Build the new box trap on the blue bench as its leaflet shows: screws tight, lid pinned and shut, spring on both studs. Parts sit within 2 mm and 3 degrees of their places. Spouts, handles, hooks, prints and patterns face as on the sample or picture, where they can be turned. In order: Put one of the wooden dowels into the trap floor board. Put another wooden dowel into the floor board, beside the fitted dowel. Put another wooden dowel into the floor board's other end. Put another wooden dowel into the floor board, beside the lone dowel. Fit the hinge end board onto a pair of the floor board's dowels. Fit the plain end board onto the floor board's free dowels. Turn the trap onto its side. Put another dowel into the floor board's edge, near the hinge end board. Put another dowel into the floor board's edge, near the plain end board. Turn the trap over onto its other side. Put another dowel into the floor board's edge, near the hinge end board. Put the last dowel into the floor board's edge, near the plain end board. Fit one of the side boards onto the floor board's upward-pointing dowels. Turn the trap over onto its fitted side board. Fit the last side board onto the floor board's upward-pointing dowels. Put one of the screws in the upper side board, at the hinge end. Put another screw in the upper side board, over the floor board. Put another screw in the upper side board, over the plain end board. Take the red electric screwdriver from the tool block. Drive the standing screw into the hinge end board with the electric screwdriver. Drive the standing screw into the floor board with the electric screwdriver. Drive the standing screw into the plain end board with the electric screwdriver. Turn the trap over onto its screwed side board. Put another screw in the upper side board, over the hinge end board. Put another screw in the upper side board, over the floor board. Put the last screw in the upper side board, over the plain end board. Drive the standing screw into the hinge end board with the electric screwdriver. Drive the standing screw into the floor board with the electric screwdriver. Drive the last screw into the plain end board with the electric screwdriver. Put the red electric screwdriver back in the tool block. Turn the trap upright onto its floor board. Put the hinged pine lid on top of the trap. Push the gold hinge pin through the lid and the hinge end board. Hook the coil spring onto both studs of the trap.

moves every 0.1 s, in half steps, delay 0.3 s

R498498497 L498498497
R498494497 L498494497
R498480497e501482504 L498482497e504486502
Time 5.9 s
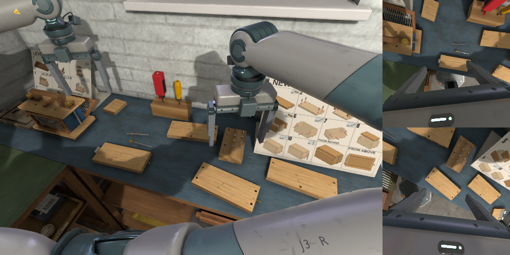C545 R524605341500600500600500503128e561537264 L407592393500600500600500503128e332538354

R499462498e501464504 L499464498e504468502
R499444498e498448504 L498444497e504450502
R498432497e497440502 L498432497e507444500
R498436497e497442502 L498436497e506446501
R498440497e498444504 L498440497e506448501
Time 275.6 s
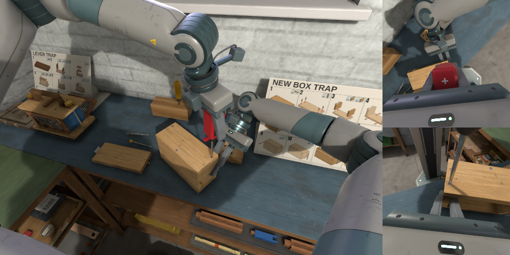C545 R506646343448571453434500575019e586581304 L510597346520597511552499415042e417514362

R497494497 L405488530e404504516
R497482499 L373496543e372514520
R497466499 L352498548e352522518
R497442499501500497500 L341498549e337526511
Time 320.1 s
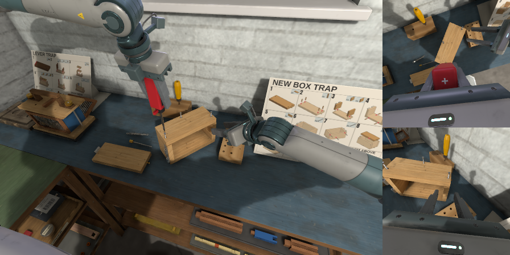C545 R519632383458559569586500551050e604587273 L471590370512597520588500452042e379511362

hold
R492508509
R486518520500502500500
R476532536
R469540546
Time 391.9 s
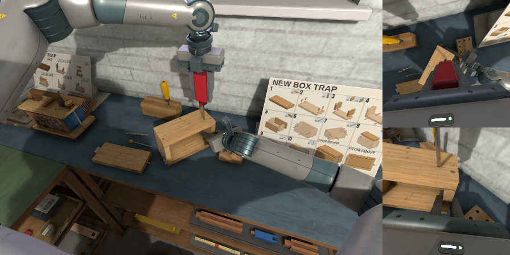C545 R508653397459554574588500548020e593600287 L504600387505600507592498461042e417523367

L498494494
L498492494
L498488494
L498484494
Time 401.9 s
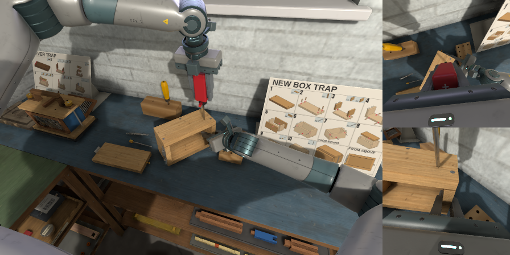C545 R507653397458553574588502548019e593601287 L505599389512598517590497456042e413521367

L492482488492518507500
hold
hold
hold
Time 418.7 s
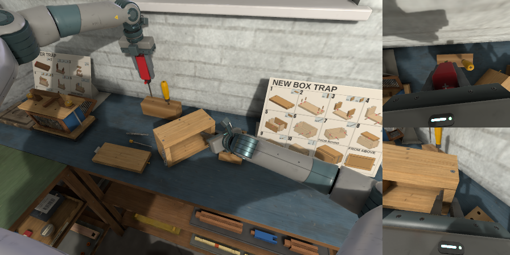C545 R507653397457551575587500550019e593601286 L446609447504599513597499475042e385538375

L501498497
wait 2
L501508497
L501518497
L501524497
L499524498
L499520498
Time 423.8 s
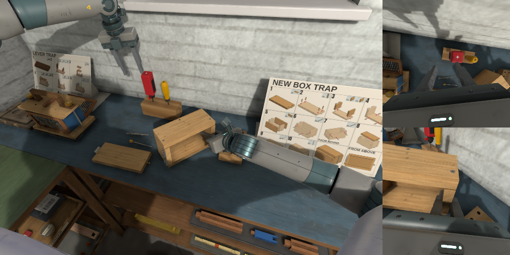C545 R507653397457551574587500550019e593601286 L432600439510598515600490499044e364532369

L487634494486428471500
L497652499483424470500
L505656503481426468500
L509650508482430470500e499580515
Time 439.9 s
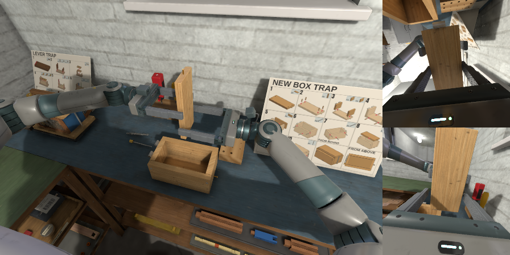C545 R488610374405500532532500595103e586624276 L491595373595500468532501595094e348592364

R499498496500500500490
hold
hold
L499498498502500499518
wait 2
L501498496500500500500
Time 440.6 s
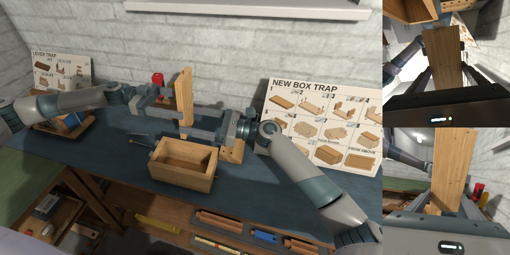C545 R488610374405499532532501595095e586624276 L491595373595500468532501595094e348592365

hold
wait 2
L486498503
L469498508
L446498516
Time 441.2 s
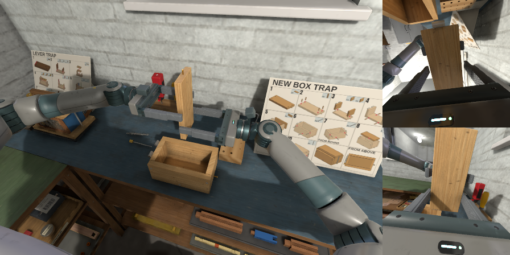C545 R487610374405500532532501595095e586624276 L491595373595500468532500595112e348592365

L431498519e457492479
L432498519e459490480
L444498517
L467498509
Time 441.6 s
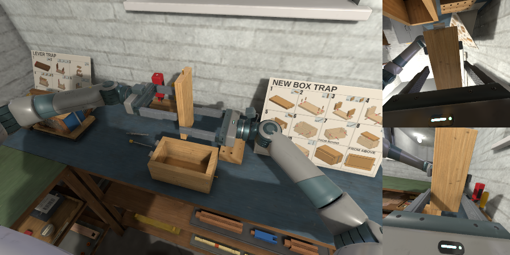C545 R488610374405500532532501595095e586624276 L486595375595500468532500595112e345592363

hold
hold
hold
L493508498503500508460
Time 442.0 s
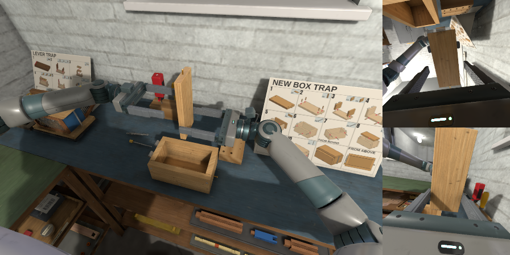C545 R487610374405500532532501595095e586624276 L478595377595500468532500595112e338591360

L482522502506500517460
L463546508513500533460
L444572515519500551460
L425592521524502566475
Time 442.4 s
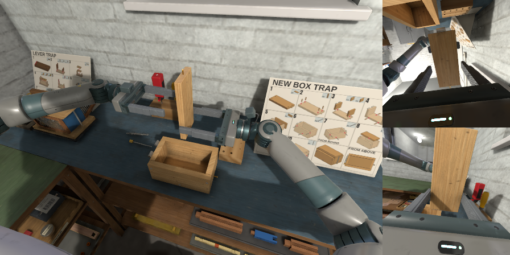C545 R487610374405500532532501595095e586624276 L477596378595502468532501595080e338590360

L412604526526502578500e487386504
Re497502503 L403610531528500583500e500386506
L397610533529500585500e515394512
L395608533531500585500e526404514
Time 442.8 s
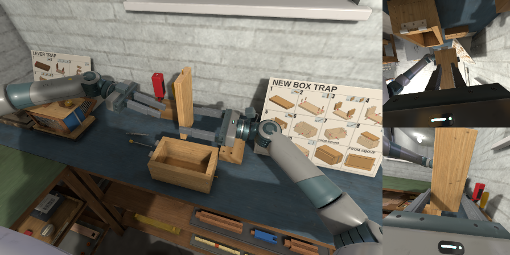C545 R487610374405500532532501595095e586624276 L467608381590532469533500594030e334579359

L393606532531502585500
L391604535531502585500
L391600535529502585500
L395590533528500581500
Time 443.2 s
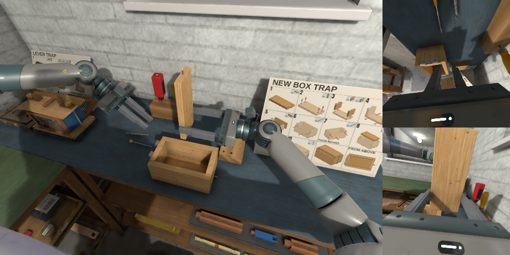C545 R487610374405500532532501595095e586624276 L450627386564574478533500594030e334561360

L406578528527500573500
L427558521521502556500
L449540513513502540500
L472522505508500523500
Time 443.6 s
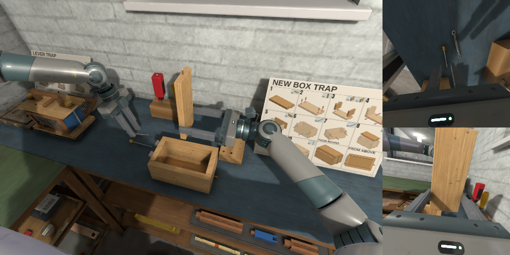C545 R487610374405500532532501595095e586624276 L432644392523597491533501594030e342551364

hold
hold
L499498498
hold
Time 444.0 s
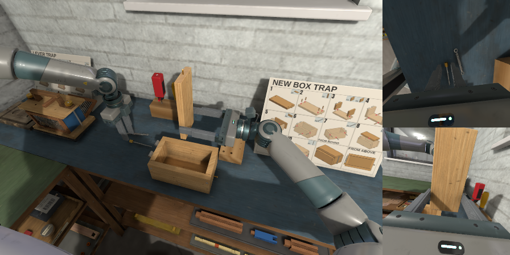C545 R488610374405500532532501595095e586624276 L424651395501600499533500594030e351547368

hold
L501510497
L501522497
L501534497
L499536498
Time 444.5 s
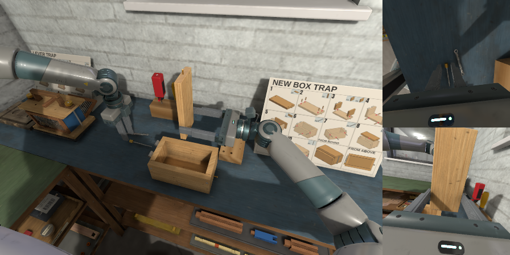C545 R487610374405500532532501595095e586624276 L424651395500600500533500594030e351547368

L499532498
L499526498
L499516498
hold
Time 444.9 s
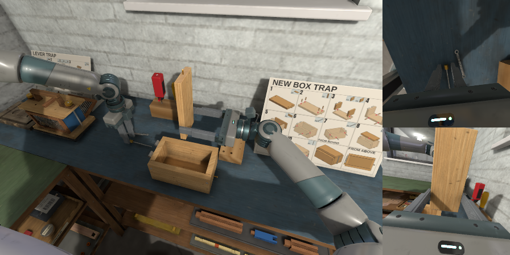C545 R488610374405500532532501595095e586624276 L424656395500600500533500594030e352550369

hold
hold
L501498496500502500470
hold
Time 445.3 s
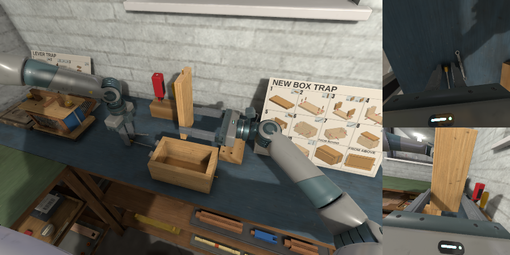C545 R487610374405500532532501595095e586624276 L424659395500600500533500594030e353552369

hold
L499498498
hold
hold
hold
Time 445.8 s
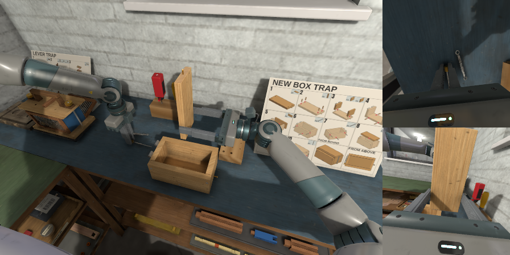C545 R488610374405500532532501595095e586624276 L424659395500600500534500594012e353552369

hold
hold
L497500499
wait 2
L499490498
L499480498
L501460497
L501448497
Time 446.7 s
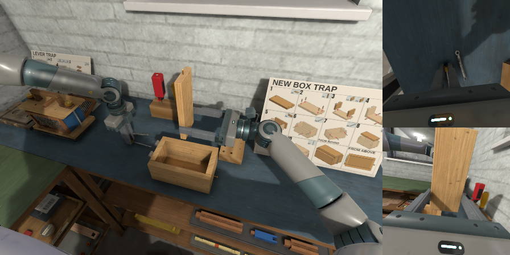C545 R488610374405500532532501595095e586624276 L424659395500600500534500594012e353552369

L501448497
L499458498
hold
hold
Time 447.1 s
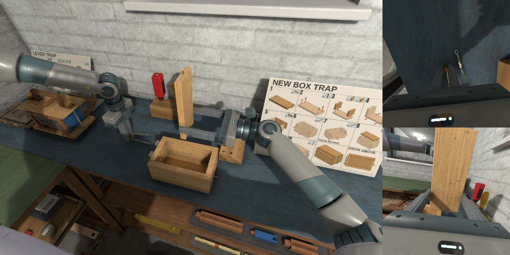C545 R487610374405500532532501595095e586624276 L424653395500600500534500594012e352550369

L499496498
hold
hold
B496500500
B483501500
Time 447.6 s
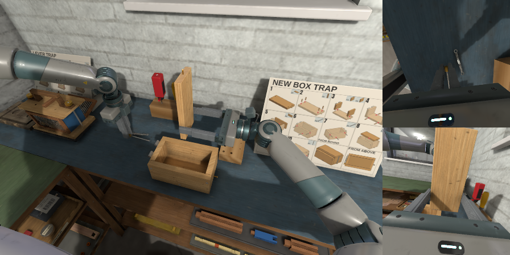C545 R487610374405500532532501595095e586624276 L424650395500600500534500594012e351548368

B467501500
B455501500
B452501500
B458501500
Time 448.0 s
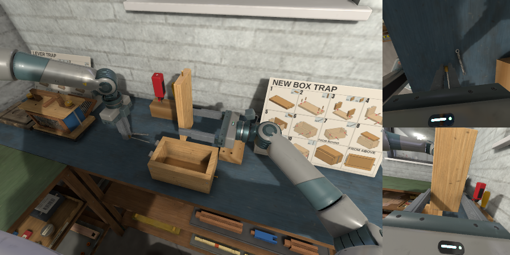C545 R487611371405500532532501595095e586624273 L423650392499600499534501594012e350547365

B473500500
B490500500
hold
hold
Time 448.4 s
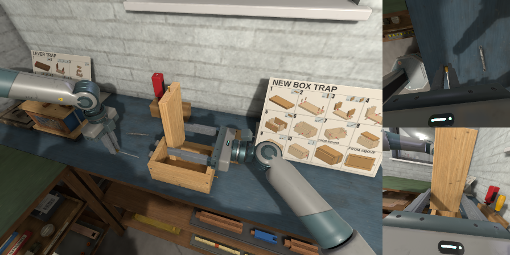C545 R479609350405500532532500595095e579624255 L415648372500600501534499594012e343547347

R499494496
R496490487503500501500
hold
hold
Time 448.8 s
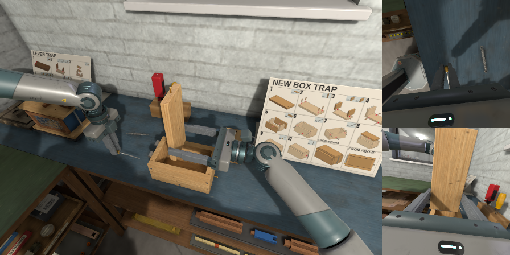C545 R480611353405500532532501595095e578624254 L416650374500600499534501594012e343548346

hold
hold
hold
hold
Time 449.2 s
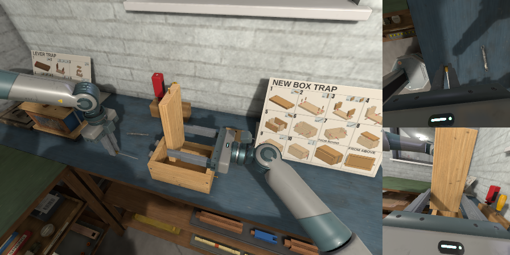C545 R479610351405499532532500595095e578625253 L415649372500600500534500594012e342547345

hold
hold
R499492496494500500500 L502498493499494496500
R497484492482500498500 L506496487496488489500
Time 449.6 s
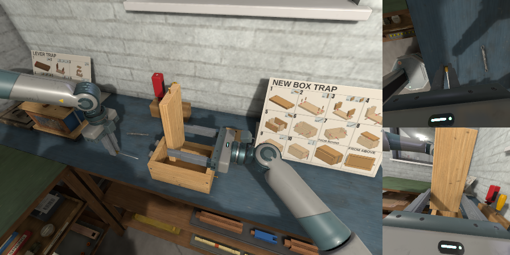C545 R479610352405499532532501595095e578625253 L415649373500600500534500594012e342548345

R495470485466502494500 L511494475492474477500
R495456479451502491500 L515492463487464467500
R493444473435506490500 L518490454479452456500
R492436471425510490500e560340526 L521488449473446452500
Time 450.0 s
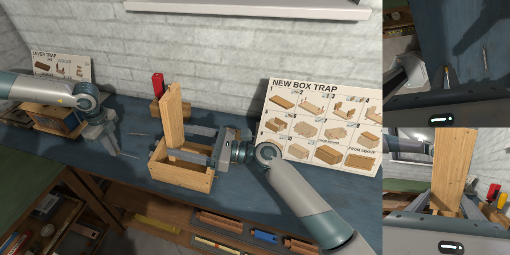C545 R479609351405501532532506595095e579623254 L416649372503600499530500595012e341548345

R492432469420514489500e551324527 L524486446466442448500
R493432467418518490500 L525486443462442450500
R490440463420522489500 L525484443456444451500
R482450460422526488500 L524482446452448453500
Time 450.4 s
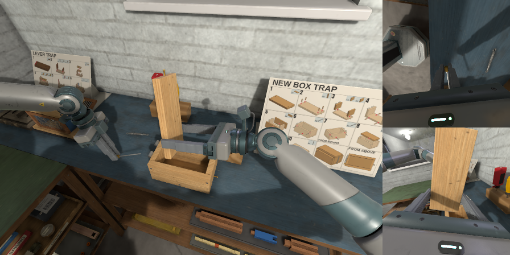C545 R478600347407519532537538585095e588603257 L419648364528596491504508600012e329553339

R472466455424530488500 L522480446448452452500
R461478454423532486500 L522478446446454453500
R457492460425536485500e467354539 L519478445442458454500
R459500474427540484500e450358546 L519478445439462457500
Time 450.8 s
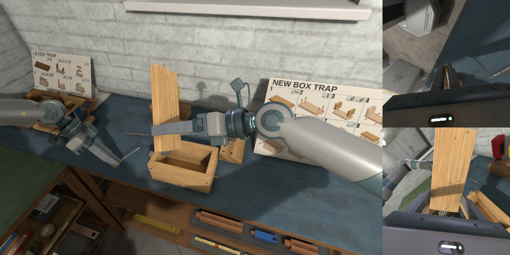C545 R475591341413540530550568553095e594574260 L424646355557580482479535591012e315562330

R470504499431546483500 L518478447433466459500
R480506523434548484500 L518476447431470458500
R491506547437552483500 L518474447429474459500e491554480
R500510561441556482500 L516474448429480459500
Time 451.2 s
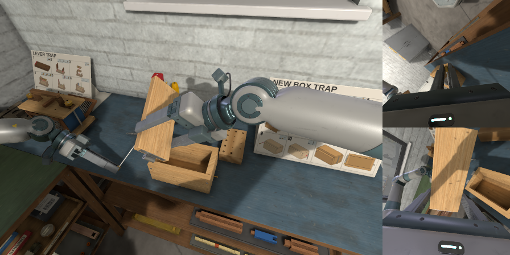C545 R468590336424560525563577508095e589549266 L427643346580555476473569567012e307572321

R504518562444558479500 L515474451432486462500
R508528556446560478500 L511476458438490466500
R510544543450562477500 L508480468451494474500
R513556533454566476500e405444549 L505486477466496482500
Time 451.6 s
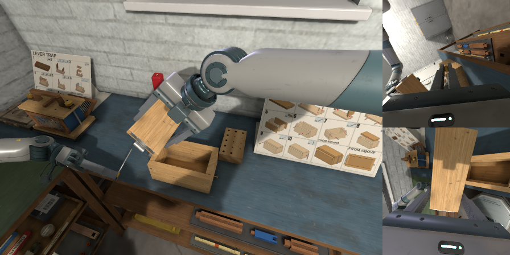C545 R467592344438576520566564460095e576531276 L429639338593523472485594529012e304581317

R517568524458568474500e403448545 L504492486482498489500
R519574519461568473500e399456545
R520580514463570472500e395466546 L503496495
R520580514467572471500e394478548
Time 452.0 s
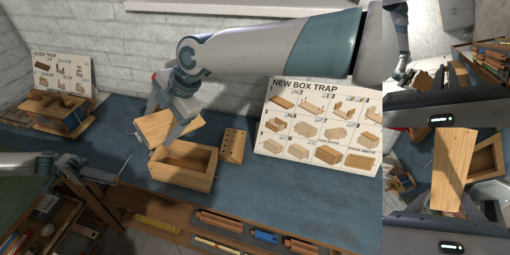C545 R468600352456589514550538422095e561521285 L431636333596502472499600502012e304588315

R520578514471574470500e402500552
R520576514476574468500e403512552
R519572513481570468500e402514548
R516564511486562471500e405514543
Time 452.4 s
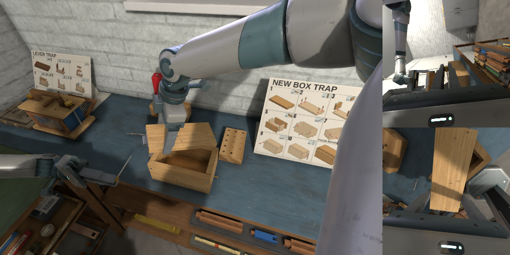C545 R471614355475597508517512402095e544514293 L431636332596500473500600500012e304589315

R511548509490548478500e420512533
R508532506495532485500
R507516502497518492500
hold
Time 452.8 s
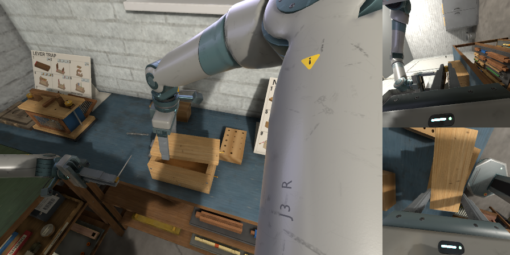C545 R474626358495600502479501402095e529515300 L431636332596500473500600500012e304589315

R503498497499502498500
hold
hold
hold
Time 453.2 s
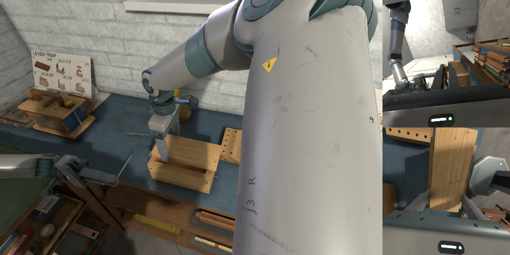C545 R475630358499600500468500405095e522517303 L431636332596500473500600500012e305589315

hold
R503496497
L503498497
hold
L503498495
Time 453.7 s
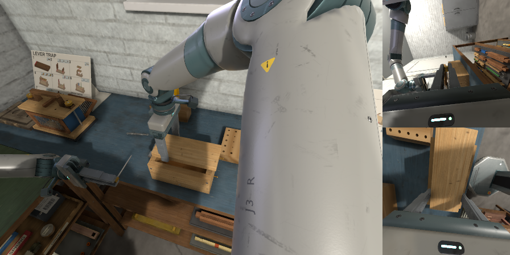C545 R475630358500600500468500405095e522516303 L431636332596500473500600500012e304589315

hold
hold
L501498497
hold
R496498499499502498500
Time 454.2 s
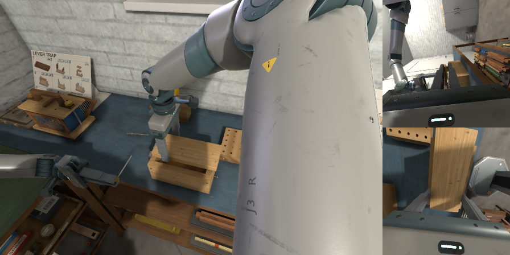C545 R475630358500600500468500405095e522516303 L431636332596500473500600500012e305589315

R487500500
R482504502
R482508502
R488512502
R496514499
R501514497
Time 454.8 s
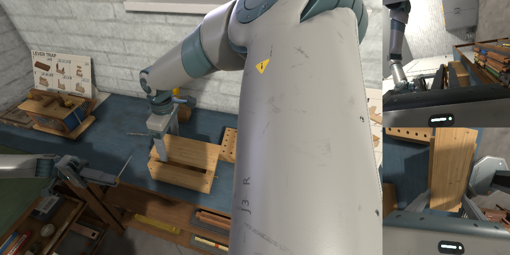C545 R473630359500600500467500405095e520517304 L431636332596500473500600500012e305589315

R503514497
R503514497
R501512497
hold
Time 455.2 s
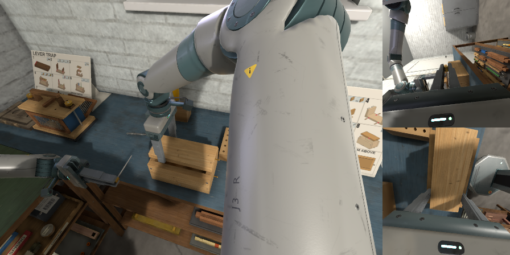C545 R471633359500600500468500405095e519519305 L431636332596500473500600500012e305589315

hold
hold
hold
L515498493
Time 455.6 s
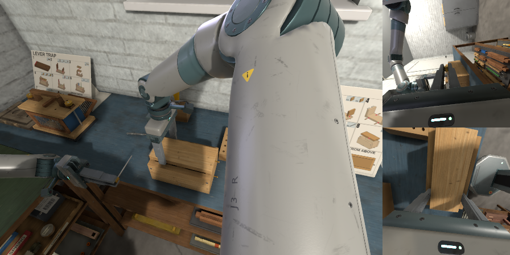C545 R472635359501600500468500405095e518520306 L431636332596500473500600500012e305589315

L530498490
L555498481
L573498478
L571498478
L557498481
